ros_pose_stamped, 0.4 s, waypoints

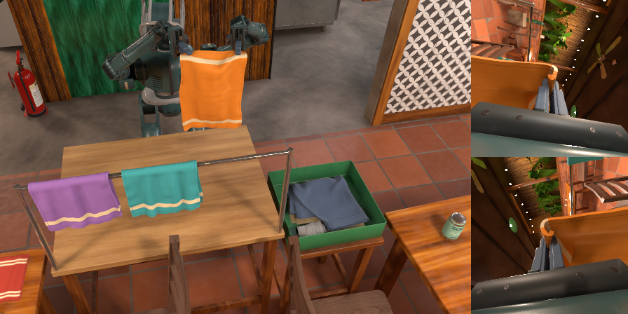R 568 49 1397, 94 33 -3, -3 0 -100, 4. L 588 229 1388, 97 -25 -5, 5 -1 100, 5. Base. Camera 1989 -109 2242, -70 17 -69, 22 98 1
right_pose: {position: {x: 0.5681, y: 0.0488, z: 1.3970}, orientation: {x: -0.583, y: 0.418, z: -0.401, w: 0.570}}
right_gripper: {position: 0.0045}
left_pose: {position: {x: 0.5878, y: 0.2287, z: 1.3881}, orientation: {x: 0.573, y: 0.446, z: 0.421, w: 0.544}}
left_gripper: {position: 0.0048}
base: {forward: 0.0000, left: 0.0000, turn_left: 0.000}

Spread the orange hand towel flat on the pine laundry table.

right_pose: {position: {x: 0.5684, y: 0.0485, z: 1.3965}, orientation: {x: -0.583, y: 0.418, z: -0.400, w: 0.570}}
right_gripper: {position: 0.0000}
left_pose: {position: {x: 0.5884, y: 0.2284, z: 1.3875}, orientation: {x: 0.573, y: 0.446, z: 0.422, w: 0.542}}
left_gripper: {position: 0.0000}
base: {forward: 0.0006, left: 0.0000, turn_left: 0.000}
